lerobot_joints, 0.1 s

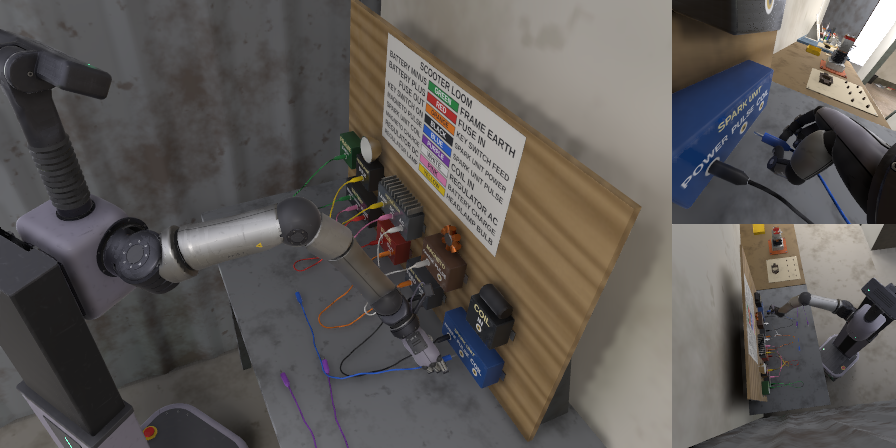R joints 122 47 -23 79 80 32 1, 372 -649 68, 40 -34 -85, -64 -76 0, 2, tips 14 27 91, 16 47 92, 5 37 55, -8 36 49. Torso joints 799. Base. Camera -340 -833 1062, 64 41 -65, 54 -84 0
{"j1.pos": 121.9, "j2.pos": 46.7, "j3.pos": -23.3, "j4.pos": 79.4, "j5.pos": 79.7, "j6.pos": 32.1, "j7.pos": 0.7, "grip.pos": 3, "thumb_x.pos": 14.3, "thumb_y.pos": 27.1, "thumb_z.pos": 90.6, "index_x.pos": 15.9, "index_y.pos": 47.0, "index_z.pos": 91.8, "middle_x.pos": 5.0, "middle_y.pos": 37.0, "middle_z.pos": 54.5, "ring_x.pos": -8.2, "ring_y.pos": 35.5, "ring_z.pos": 48.7, "t1.pos": 798.6, "forward.pos": 0.0, "left.pos": 0.0, "turn_left.pos": 0.0}

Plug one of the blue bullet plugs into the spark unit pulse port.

{"j1.pos": 121.8, "j2.pos": 46.7, "j3.pos": -23.2, "j4.pos": 79.3, "j5.pos": 79.8, "j6.pos": 32.1, "j7.pos": 0.6, "grip.pos": 0, "thumb_x.pos": 14.5, "thumb_y.pos": 30.6, "thumb_z.pos": 89.4, "index_x.pos": 16.4, "index_y.pos": 43.8, "index_z.pos": 89.9, "middle_x.pos": 5.0, "middle_y.pos": 36.8, "middle_z.pos": 55.8, "ring_x.pos": -8.2, "ring_y.pos": 35.5, "ring_z.pos": 49.2, "t1.pos": 798.6, "forward.pos": 0.0, "left.pos": 0.0, "turn_left.pos": 0.0}
